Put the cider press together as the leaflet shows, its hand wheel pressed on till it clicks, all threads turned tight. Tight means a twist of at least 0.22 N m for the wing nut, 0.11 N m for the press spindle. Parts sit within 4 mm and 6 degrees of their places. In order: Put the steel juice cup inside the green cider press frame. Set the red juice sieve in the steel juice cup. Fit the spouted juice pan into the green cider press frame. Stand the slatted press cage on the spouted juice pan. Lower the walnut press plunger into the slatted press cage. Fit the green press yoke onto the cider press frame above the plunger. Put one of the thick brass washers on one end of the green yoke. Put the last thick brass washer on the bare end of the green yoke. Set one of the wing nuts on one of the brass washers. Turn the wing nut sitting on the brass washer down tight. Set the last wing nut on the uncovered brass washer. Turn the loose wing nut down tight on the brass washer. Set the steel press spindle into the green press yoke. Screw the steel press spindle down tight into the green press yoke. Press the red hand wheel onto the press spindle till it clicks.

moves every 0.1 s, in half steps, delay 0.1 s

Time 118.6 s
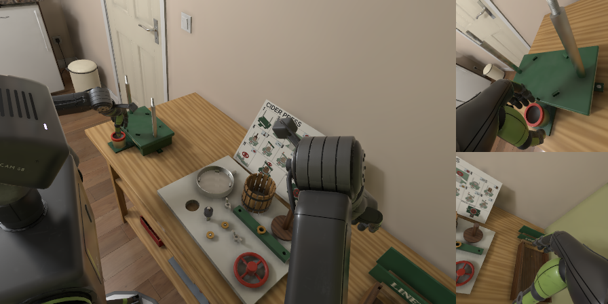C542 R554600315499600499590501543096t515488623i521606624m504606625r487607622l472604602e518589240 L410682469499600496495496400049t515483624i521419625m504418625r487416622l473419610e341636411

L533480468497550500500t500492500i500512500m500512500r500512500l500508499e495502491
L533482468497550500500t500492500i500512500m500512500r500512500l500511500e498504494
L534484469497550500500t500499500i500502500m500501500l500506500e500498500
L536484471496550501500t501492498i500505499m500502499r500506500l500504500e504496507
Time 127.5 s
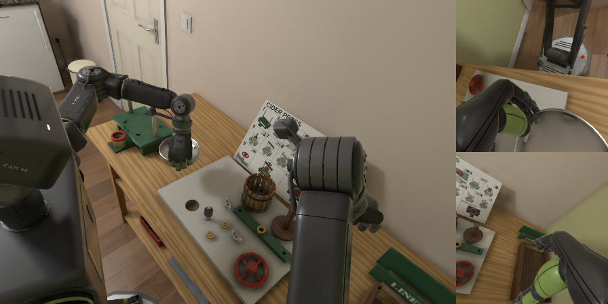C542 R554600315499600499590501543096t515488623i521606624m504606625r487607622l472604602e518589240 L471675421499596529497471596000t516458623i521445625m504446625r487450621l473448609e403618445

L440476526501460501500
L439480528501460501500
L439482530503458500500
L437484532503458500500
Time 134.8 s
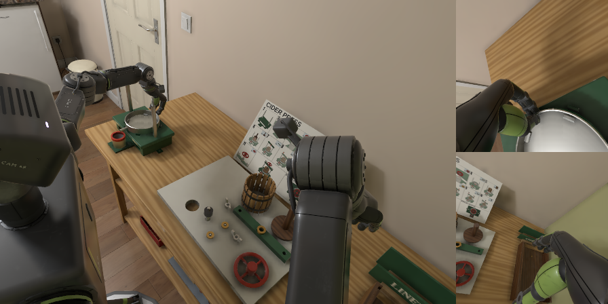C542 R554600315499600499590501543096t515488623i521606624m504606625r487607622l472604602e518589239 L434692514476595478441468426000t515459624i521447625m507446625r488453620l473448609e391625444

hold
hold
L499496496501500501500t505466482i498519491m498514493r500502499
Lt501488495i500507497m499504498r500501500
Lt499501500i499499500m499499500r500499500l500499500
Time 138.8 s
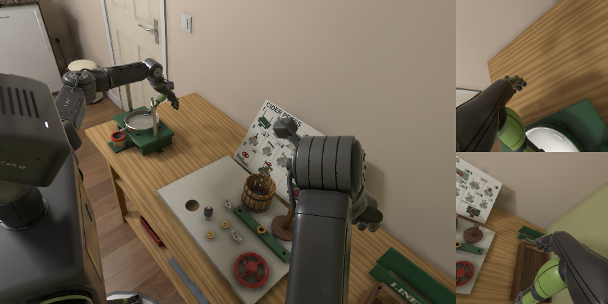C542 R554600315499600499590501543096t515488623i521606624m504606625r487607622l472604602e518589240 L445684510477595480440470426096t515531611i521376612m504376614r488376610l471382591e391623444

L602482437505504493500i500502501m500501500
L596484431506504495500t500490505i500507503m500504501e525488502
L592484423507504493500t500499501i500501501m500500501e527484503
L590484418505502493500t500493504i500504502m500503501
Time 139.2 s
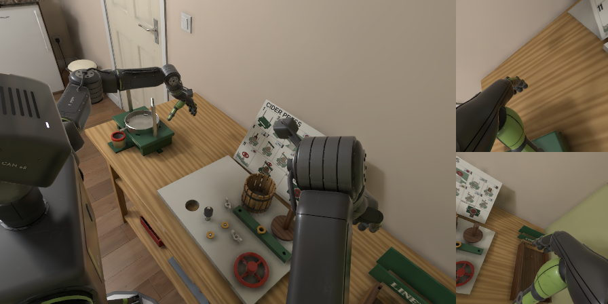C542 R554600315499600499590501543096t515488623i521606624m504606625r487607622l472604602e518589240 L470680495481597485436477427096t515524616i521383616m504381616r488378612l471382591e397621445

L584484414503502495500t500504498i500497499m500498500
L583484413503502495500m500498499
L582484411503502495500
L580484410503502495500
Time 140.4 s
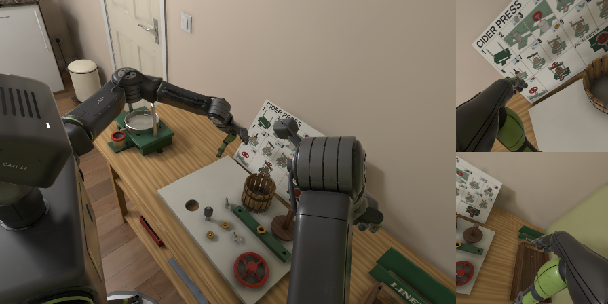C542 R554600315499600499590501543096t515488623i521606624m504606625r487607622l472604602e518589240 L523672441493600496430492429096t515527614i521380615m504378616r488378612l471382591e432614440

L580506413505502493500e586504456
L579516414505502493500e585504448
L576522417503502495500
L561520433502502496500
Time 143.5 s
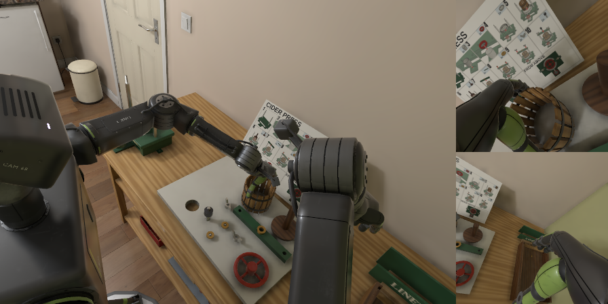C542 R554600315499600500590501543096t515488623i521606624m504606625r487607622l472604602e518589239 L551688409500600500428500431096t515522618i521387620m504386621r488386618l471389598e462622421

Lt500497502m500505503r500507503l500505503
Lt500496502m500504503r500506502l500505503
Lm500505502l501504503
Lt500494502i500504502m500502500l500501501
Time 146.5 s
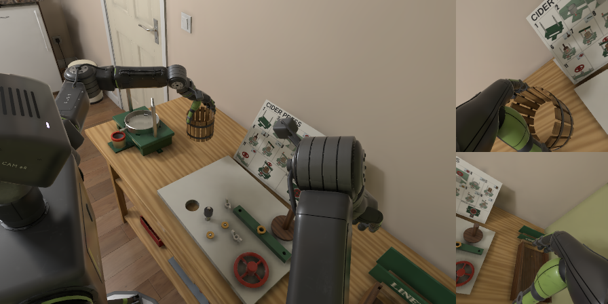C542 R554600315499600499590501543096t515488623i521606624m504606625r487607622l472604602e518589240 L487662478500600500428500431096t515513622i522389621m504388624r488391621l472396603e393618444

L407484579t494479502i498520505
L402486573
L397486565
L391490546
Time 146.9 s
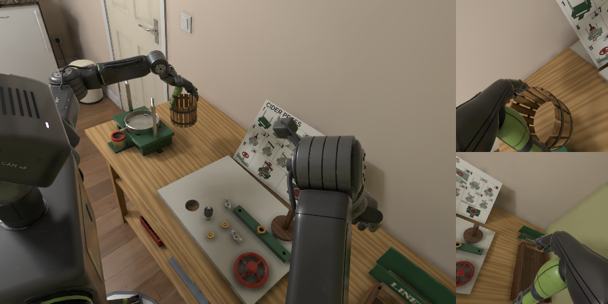C542 R554600315499600499590501543096t515488623i521606624m504606625r487607622l472604602e518589240 L467660496500600500428500431096t514513622i522389621m505388624r488391621l472396603e383621442

L384496523
L378502501t496480502
L379508484e420538456
L394510477e432538456
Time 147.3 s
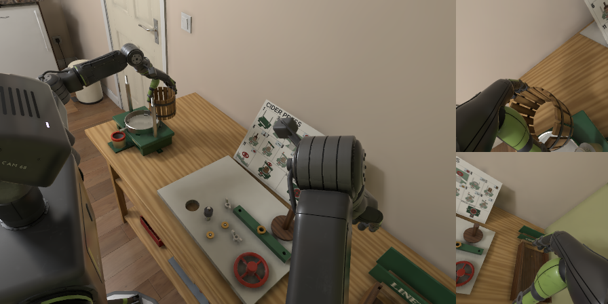C542 R554600315499600499590501543096t515488623i521606624m504606625r487607622l472604602e518589240 L442660502500600500428500431096t514513622i522389621m505388624r488391621l472396603e369626436

L421508477e453534465
L452508482e472522477
L481508490t497481502m500518502r502511503e488510489
L497508497e497502497
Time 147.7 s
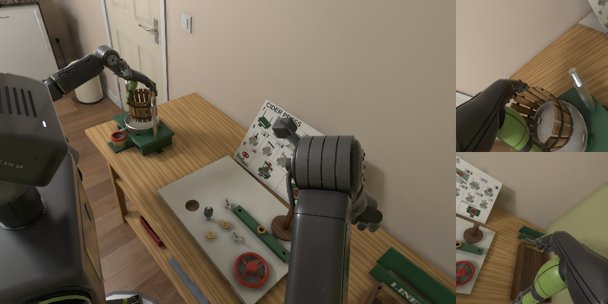C542 R553600315499600499590501543096t515488623i521606624m504606625r487607622l472604602e519589239 L424662499500600500428500431096t514513622i522389621m505388624r488391621l472396603e357633428

L501506499e501498501
L500504497e496496498
Lt497481502i497521505r502512503e501500501
hold
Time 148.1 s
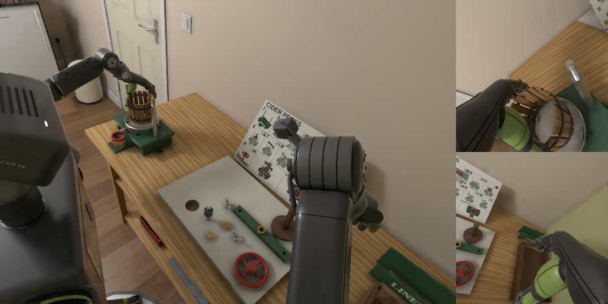C542 R554600315499600499590501543096t515488623i521606624m504606625r487607622l472604602e518589240 L423664498499600500428499431096t515514622i522389621m504389624r488392621l472396603e356633428

hold
hold
hold
hold
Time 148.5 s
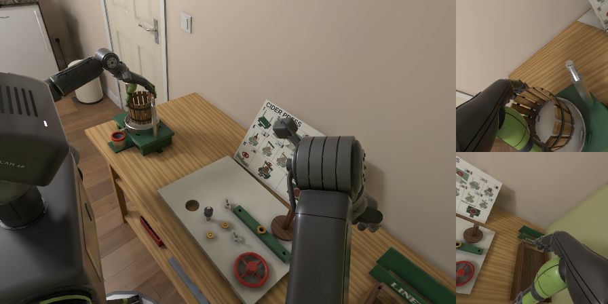C542 R554600315499600499590501543096t515488623i521606624m504606625r487607622l472604602e519589239 L423664498499600500428499431096t516514622i521389621m504389624r487392621l472396603e357634428

L500496494
hold
hold
Lt494480502r503512503
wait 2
L499498496499502501500
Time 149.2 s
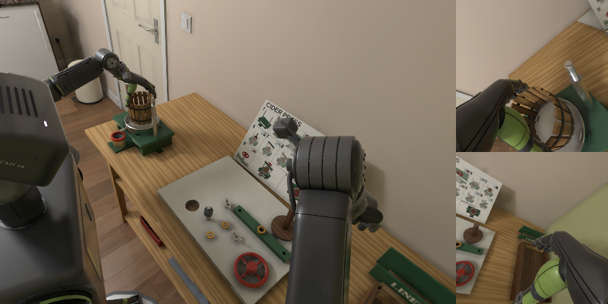C542 R554600315499600499590501543096t515488623i521606624m504606625r487607622l472604602e519589239 L424664498499600500428499431096t516514622i521389621m504389624r487392622l472396603e356634428

L498502494500502506500
L498506494500500506500
L498508494
L499508496
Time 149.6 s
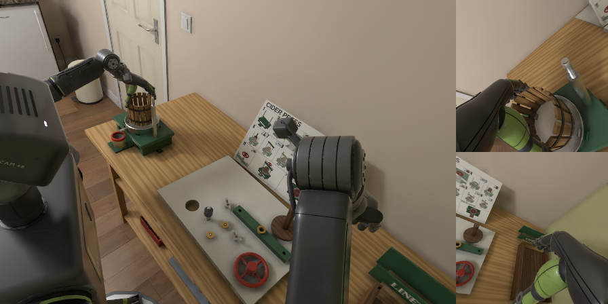C542 R554600315499600499590501543096t515488623i521606624m504606625r487607622l472604602e519589239 L423666497497600499428497431096t516514622i521389621m504389624r487392622l472396603e357633428

L499508499
L499508499
L500508497
L500508497t493479502r504511502
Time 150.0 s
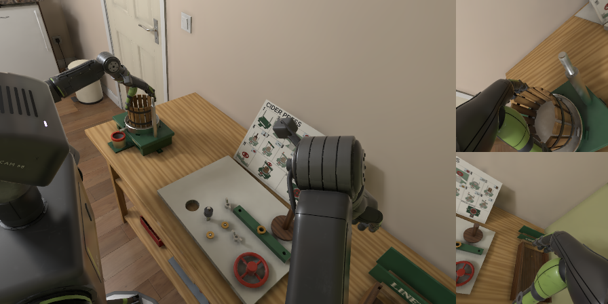C542 R554600315499600499590501543096t515488623i521606624m504606625r487607622l472604602e519589239 L423668498496600499428497431096t516514622i521389621m504389624r487392622l472396603e356634427

L500506497
L500506497
L500508497
L499508496
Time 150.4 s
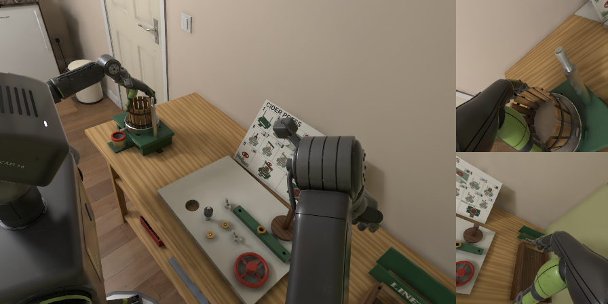C542 R554600315499600499590501543096t515488623i521606624m504606625r487607622l472604602e519589239 L423670497497600499428497431096t515514622i521389621m504389624r488392621l472396603e356634427

L499506499
L500506497
L500504497
L500504497
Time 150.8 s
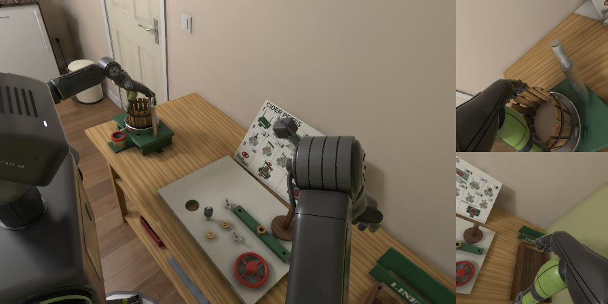C542 R554600315499600499590501543096t515488623i521606624m504606625r487607622l472604602e519589239 L423673497497600499427497431096t514514622i521389621m504389624r488392621l472396603e356634427

hold
Lt496479503i498521506m501517503
L499502499
hold
L500496497500500500500
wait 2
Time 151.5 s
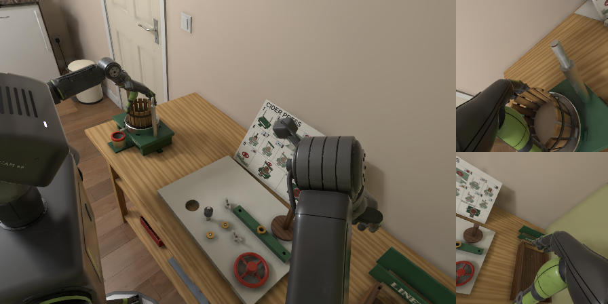C542 R554600315499600499590501543096t515488623i521606624m504606625r487607622l472604602e519589240 L423673498497600500428498431096t514515622i522390622m504390624r488393621l472396603e356634427

Lt497478503
hold
L500498497t498488502i498511503m500509501r502506502
Lt500499500i500501500m500501500r500501500
Lt499502499i500498499m500498499r500498499l500498499
Lt499505497i500497498m500497498r500496498l500496497
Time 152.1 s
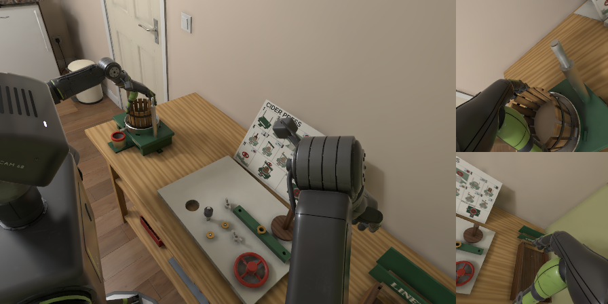C542 R554600315499600499590501543096t515488623i521606624m504606625r487607622l472604602e519589239 L423673497497600500428497431096t515516621i522389621m504389624r488392621l472396603e355634427

Lt499507495i500492494m500491493r501493495l501493495
Lt500508494i499491494m500492494r500491494
Lt503505497i499497498m500496496l499491493
Lt505502500
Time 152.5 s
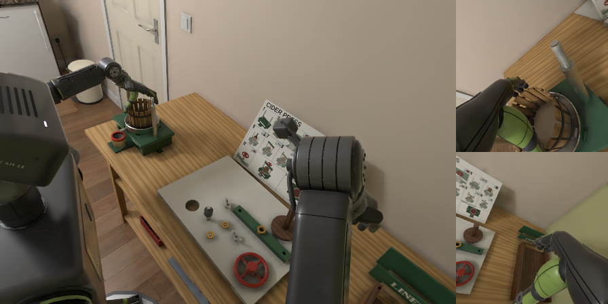C542 R554600315499600499590501543096t515488623i521606624m504606625r487607622l472604602e519589239 L423673497497600499428497431096t514525616i521380615m504381618r488383616l473391599e356634427

Lt504500501l500496497
Lm500501501l500497497
hold
Lt495499499
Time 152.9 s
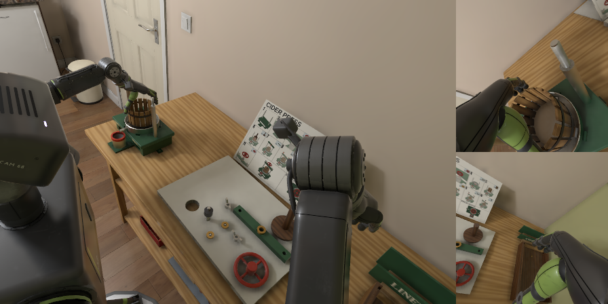C542 R554600315499600499590501543096t515488623i521606624m504606625r487607622l472604602e519589239 L423673497497600499428497431096t519525617i521382616m504381618r488381614l472387596e356634427

L499488499t496499500
L497472497499500501500
L497458497
L499454496
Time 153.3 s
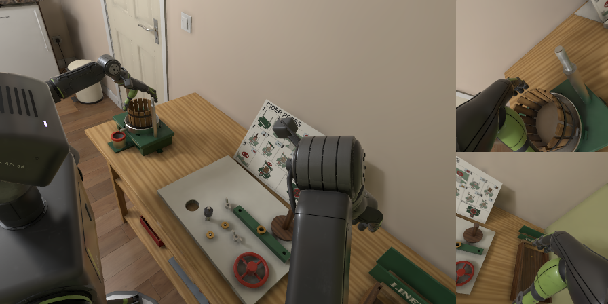C542 R554600315499600499590501543096t515488623i521606624m504606625r487607622l472604602e519589239 L423670497496600499428496431096t515524616i521382617m504382618r488381614l473388596e356633427

L500462497
hold
L499494499
hold
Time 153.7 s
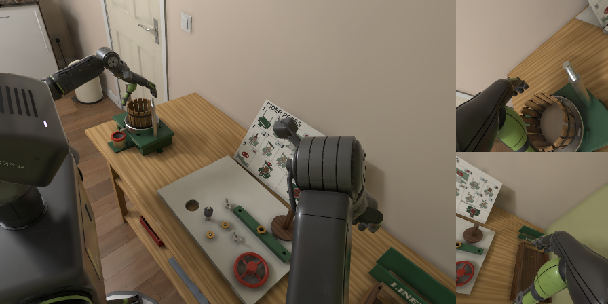C542 R554600315499600499590501543096t515488623i521606624m504606625r487607622l472604602e519589239 L423664497496600499428496431096t515524616i521382617m504382618r488381614l473388596e357632428

hold
Li500500501
Lt500498502i501503503m500501501r499507502l499498499
Lt500494504i502507505m501505503r499539503l500515508
Lt500490505i502510506m502509505r501570480l504553506
Lt500490505i502509505m502510506r503565455l507570480
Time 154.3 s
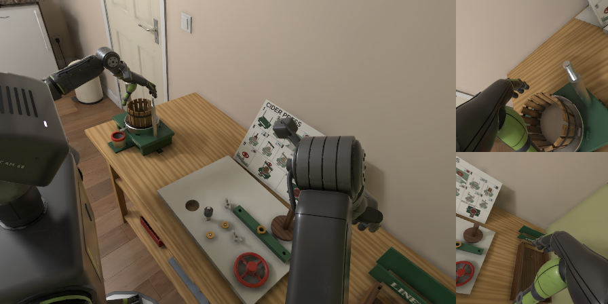C542 R554600315499600499590501543096t515488623i521606624m504606625r487607622l472604602e519589239 L423664497496600499428496431096t515522618i522385619m505384620r487396618l472391599e357632428

Lr503534453l505551457
Ll503520462
Lr500501491l500501482
Ll500500494
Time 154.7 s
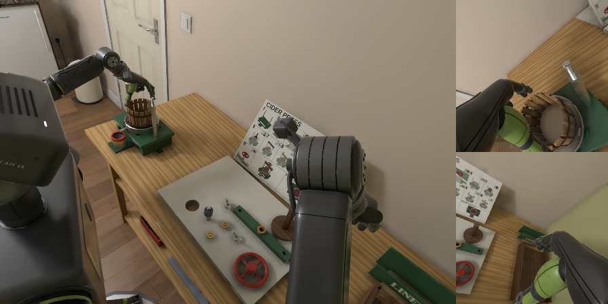C542 R554600315499600499590501543096t515488623i521606624m504606625r487607622l472604602e519589239 L423664497496600499428496431096t515512623i524394624m507393625r490460570l478462567e357632428

L509490489t500485501i500510501m500511500r500500498l501499497
L529474472500502500500t500484501i500512501m500512500l501500498
L551458452500504500500t500486500i500513500m500511499
L572450436501506501500t500488500i500511500m500512500
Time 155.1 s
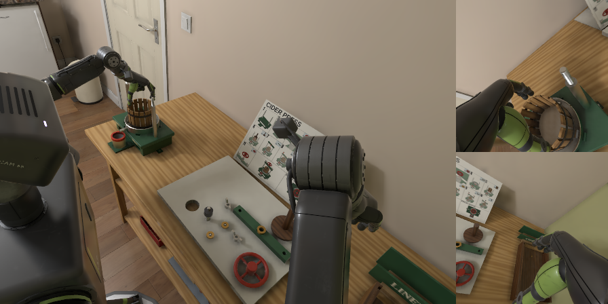C542 R554600315499600499590501543096t515488623i521606624m504606625r487607622l472604602e519589239 L425663496496600499428496431088t515503624i524401626m506400626r490460567l478461561e357632428

L588450427500508500500t500492500i500512500m500512500
L595458424501510499500t500492500i500512500m500512500
L598468424501510499500t500495500i500505500m500505500
L599480425499510499500t500496500i500504500m500505500
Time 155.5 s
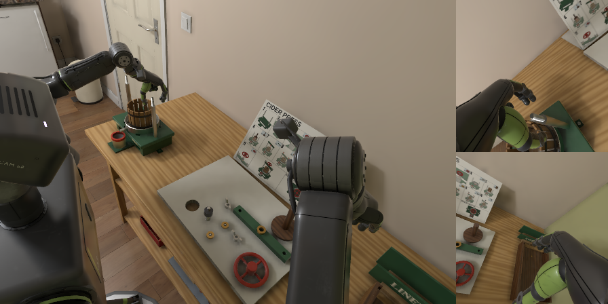C542 R554600315499600499590501543096t515488623i521606624m504606625r487607622l472604602e519589239 L444652480497600500423497436056t515488624i524419625m506417625r490460566l479461560e363628432

L601486424499510499500t500499500i500501500m500501500
L600490422500512497500t501490499i499507499m500506499r500500498l500500498
L601496418500514497500t500497500i500502500m500502500r501500500l500500499
L600500420500514497500t501486498i499507499m500508499r500499498l500500498e572470521
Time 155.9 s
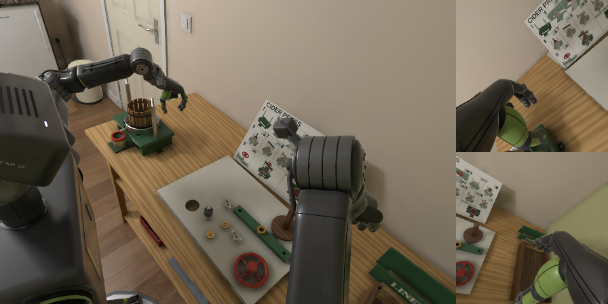C542 R554600315499600499590501543096t515488623i521606624m504606625r487607622l472604602e519589240 L466649464497600500418498442046t515483624i524423625m506422625r490460566l479461559e374623439

L597504419500514497500t499504500i500497500m500499500r500500501l500500501e577466520
L596506418500514497500
L596514415499512499500t499508501
L597516419501510499500
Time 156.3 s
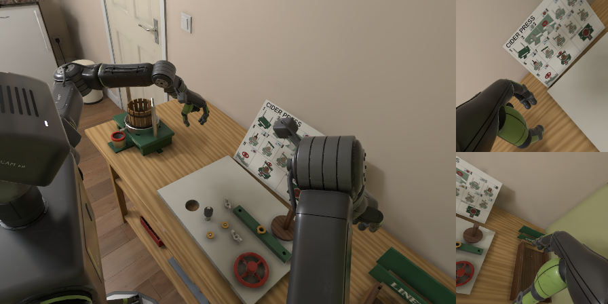C542 R554600315499600499590501543096t515488623i521606624m504606625r487607622l472604602e519589239 L487651447499600500413499451042t515480624i523424625m506424625r490460566l478461559e391616443

L598516421501508499500l501500500e605478501
L600518422500506497500e608476492
L601518424500504497500
L601520427
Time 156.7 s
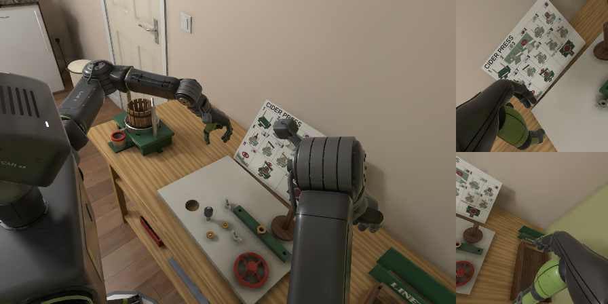C542 R554600315499600499590501543096t515488623i521606624m504606625r487607622l472604602e518589239 L506655432499600500410499456046t515484624i523423625m506423625r490460566l479461560e413611444

L601522427500502500500
L601522427e612496457
L601522427500502497500e611502447
L599520428e604506440
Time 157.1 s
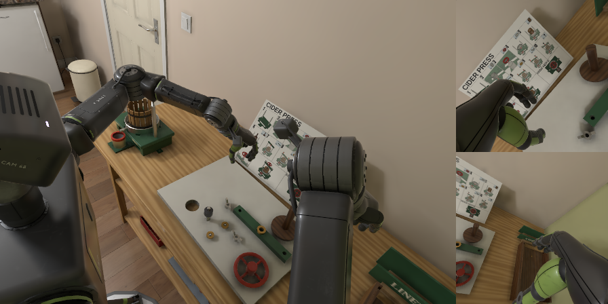C542 R554600315499600499590501543096t515488623i521606624m504606625r487607622l472604602e518589239 L528660416499600500409499458046t515484624i523422625m506423625r490460566l479461560e438610436

L599522428e603512430
L598522429e598516421
L598522429500502497500e593522412
L599520431e585524400
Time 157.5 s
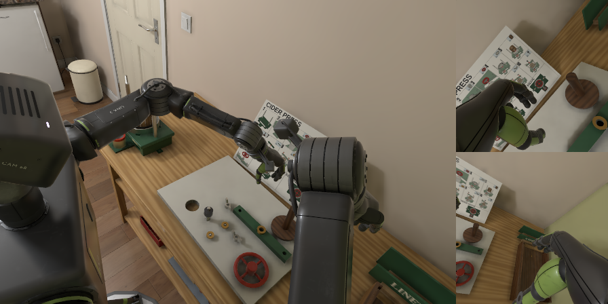C542 R554600315499600500590501543096t515488623i521606624m504606625r487607622l472604602e518589239 L550665400499600500409499459046t515484624i523422625m506423625r490460566l479461560e460612422

L590518436
L570514449501502499500
L544508469
L518502490
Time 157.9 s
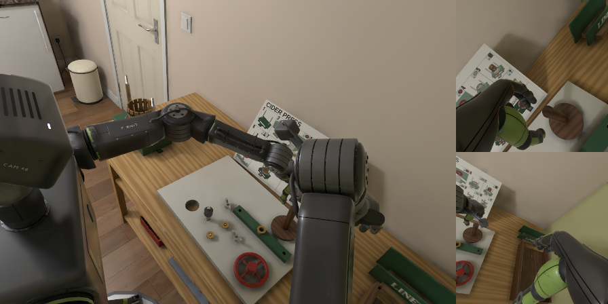C542 R554600315499600500590501543096t515488623i521606624m504606625r487607622l472604602e518589239 L571670385499600500408499460046t515484624i523422625m506423625r490460566l479461560e476617400

hold
hold
hold
hold
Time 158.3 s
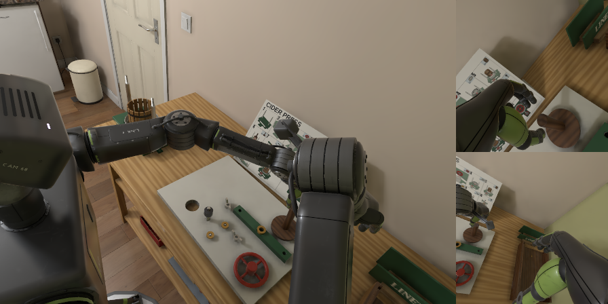C542 R554600315499600500590501543096t515488623i521606624m504606625r487607622l472604602e518589240 L575671382500600500408500460046t515484624i523422625m506423625r490460566l479461560e478618397

hold
L496498504
hold
hold
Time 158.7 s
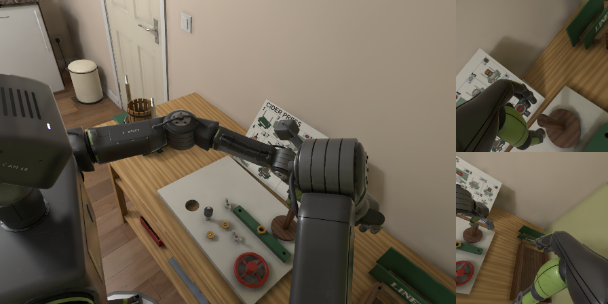C542 R554600315499600500590501543096t515488623i521606624m504606625r487607622l472604602e518589239 L575671382500600500408500460046t515484624i523422625m506423625r490460566l479461560e478618397

hold
hold
L495510497
L492524491
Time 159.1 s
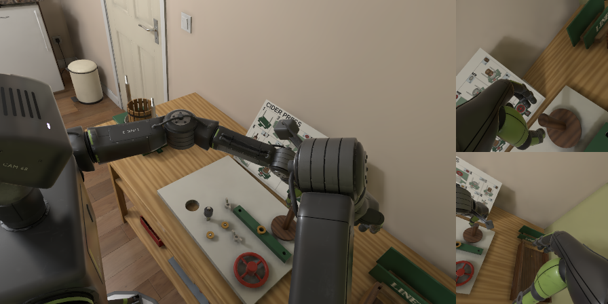C542 R554600315499600500590501543096t515488623i521606624m504606625r487607622l472604602e518589239 L575671383500600500408500460046t515484624i523422625m506423625r490460566l479461560e478618397

L492536494
L496540498
L496532501
L497518500
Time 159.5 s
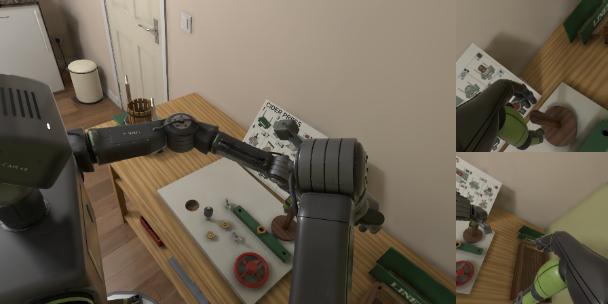C542 R554600315499600500590501543096t515488623i521606624m504606625r487607622l472604602e518589239 L574677382500600500408500460046t515484624i523422625m506423625r490460566l479461560e478622397

L497506503
hold
hold
Lt500495500i500504500m500504500
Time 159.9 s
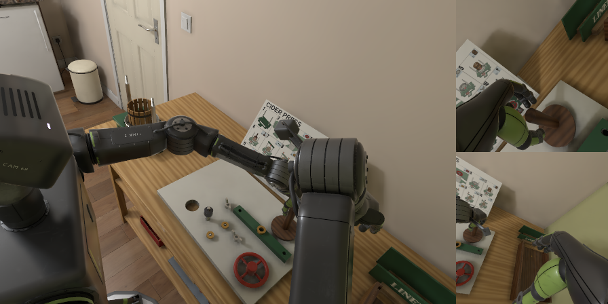C542 R554600315499600500590501543096t515488623i521606624m504606625r487607622l472604602e518589239 L574681382500600500408500460046t515484624i523422625m506423625r490460566l479461560e478624397

hold
Lt500495500i500504500m500504500
Lt500496500i500504500m500504500
Lt500496500i500504500m500504500
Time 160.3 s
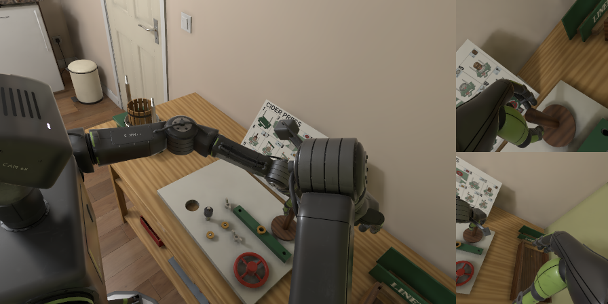C542 R554600315499600500590501543096t515488623i521606624m504606625r487607622l472604602e518589239 L574681382500600500408500460038t515479624i523426625m506427625r490460566l479461560e478624397

Lt500496500i500504500m500504500
Lt500496500i500504500m500504500
Lt500496500i500503500m500504500
Lt500496500i500503500m500504500
